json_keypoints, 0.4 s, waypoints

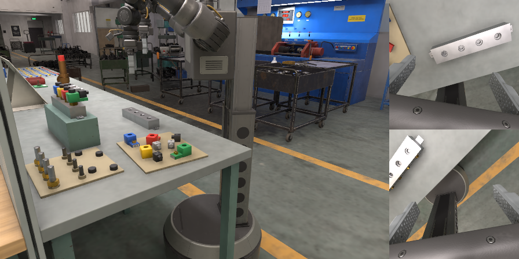R 335 -194 1163, 0 0 -100, 0 -100 0, 110. L 378 86 1104, 0 0 -100, 0 -100 0, 110. Base. Camera 268 1306 1253, -12 -94 -33, -99 13 0
{"right": {"points": [334.8, -193.9, 1282.7, 334.9, -128.6, 1162.9, 335.0, -258.6, 1162.5]}, "left": {"points": [378.5, 86.1, 1224.4, 378.4, 21.0, 1104.4, 378.3, 151.0, 1104.4]}, "base": [0.0, 0.0, 0.000]}

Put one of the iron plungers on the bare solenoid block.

{"right": {"points": [334.2, -194.1, 1282.8, 334.4, -128.8, 1163.0, 334.4, -258.8, 1162.6]}, "left": {"points": [373.1, 108.5, 1220.3, 378.8, 63.9, 1100.3, 367.3, 153.1, 1100.3]}, "base": [0.0, 0.0, 0.001]}
